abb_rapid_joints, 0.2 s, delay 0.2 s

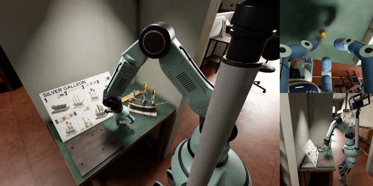R joints -28 34 113 -31 43 139, 378 125 59, -3 -36 -93, 9 -93 35, 31, tips 0 -24 147, 20 11 147, -21 12 146. Torso joints 285. Base. Camera -75 465 705, 58 -56 -60, -67 -74 5
MoveAbsJ [-27.8,33.5,112.9,-31.4,43.4,139.1], vmax, fine, tool0;
g_MoveTo 30.8;
Set_thumb [0.0,-23.5,146.9];
Set_index [19.9,11.3,146.6];
Set_middle [-20.6,11.9,146.4];
Set_torso [284.9];
Set_base [0.0,0.0,0.0];

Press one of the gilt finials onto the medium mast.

MoveAbsJ [-24.4,30.9,115.9,-26.7,37.0,129.9], vmax, fine, tool0;
g_MoveTo 30.7;
Set_index [19.6,11.1,146.1];
Set_middle [-20.6,12.0,146.3];
